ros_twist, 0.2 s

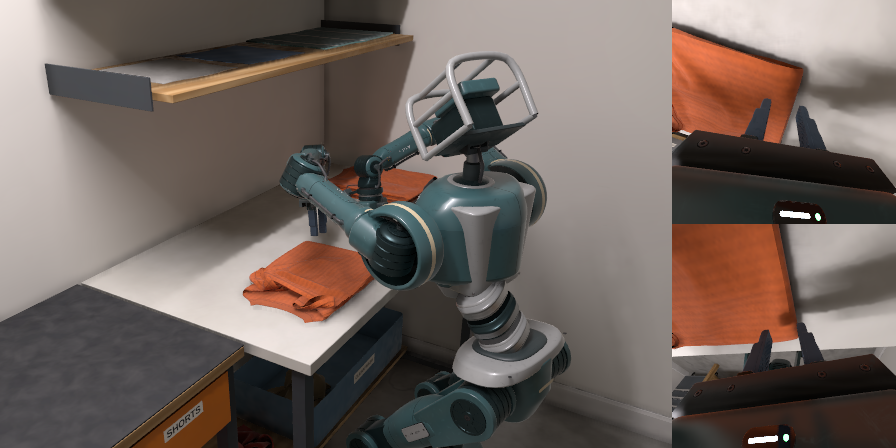R 338 -35 863, -22 12 -97, 25 -95 -17, 36. L 504 8 865, -21 12 -97, 25 -95 -17, 36. Base. Camera -714 1170 1595, 65 -65 -39, -71 -71 1

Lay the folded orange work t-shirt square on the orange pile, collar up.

right_twist: {linear: {x: 0.001, y: -0.001, z: -0.008}, angular: {x: -0.02, y: -0.02, z: 0.00}}
right_gripper: {position: 0.036}
left_twist: {linear: {x: -0.003, y: 0.001, z: -0.009}, angular: {x: -0.03, y: -0.01, z: 0.02}}
left_gripper: {position: 0.036}
cmd_vel: {linear: {x: 0.000, y: 0.000}, angular: {z: 0.00}}
